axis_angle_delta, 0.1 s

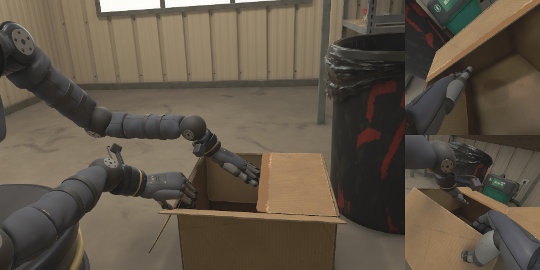R 462 229 245, 18 43 -88, 90 29 33, 37, tips 15 13 125, 21 67 126, 4 62 126, -12 62 122, -28 66 109. L 571 384 191, -1 0 -100, -98 -17 1, 27, tips 56 -104 74, 26 -140 102, 5 -153 102, -17 -145 97, -40 -122 85. Camera 704 -515 700, -22 91 -34, 98 21 -7

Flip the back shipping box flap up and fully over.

right position: 0.0 0.0 0.0; gripper: 3.4; thumb: 0.0 0.0 0.0; index: 0.0 -0.1 0.0; middle: 0.0 -0.5 0.0; ring: 0.0 -0.5 0.0; little: 0.0 -0.6 0.0
left position: 0.6 0.0 -0.2; rotation: 0.45 -0.86 0.22 0.2; gripper: 2.8; thumb: 0.1 0.0 -0.1; index: 0.0 -0.4 -0.5; middle: 0.0 0.0 0.0; ring: 0.0 0.0 0.0; little: 0.0 -0.1 0.0
